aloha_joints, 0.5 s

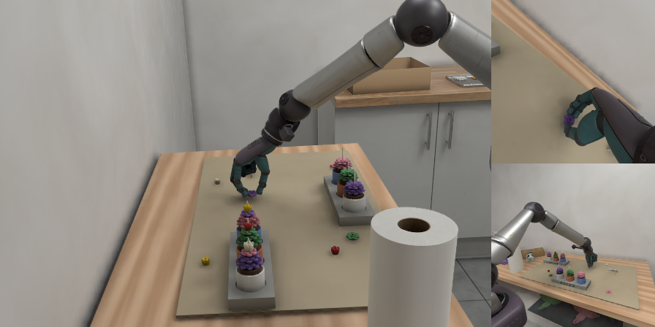R joints -10 58 -34 77 78 30 -68, 714 -73 34, 0 0 -100, 100 7 0, 20, tips 15 29 124, 24 64 125, 7 63 125, -10 40 58, -21 40 52. Torso joints 718. Base. Camera 623 1150 575, 8 -93 -36, -100 -6 -5
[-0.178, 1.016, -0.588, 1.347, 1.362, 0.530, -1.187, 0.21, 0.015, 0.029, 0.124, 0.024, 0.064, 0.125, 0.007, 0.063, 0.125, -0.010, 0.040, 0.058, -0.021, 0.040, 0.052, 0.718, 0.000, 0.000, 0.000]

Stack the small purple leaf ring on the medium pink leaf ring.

[-0.216, 0.675, -0.647, 1.733, 1.354, 0.560, -1.395, 0.05, 0.016, 0.040, 0.121, 0.023, 0.057, 0.123, 0.006, 0.059, 0.123, -0.010, 0.042, 0.056, -0.021, 0.041, 0.052, 0.719, 0.000, 0.000, 0.000]
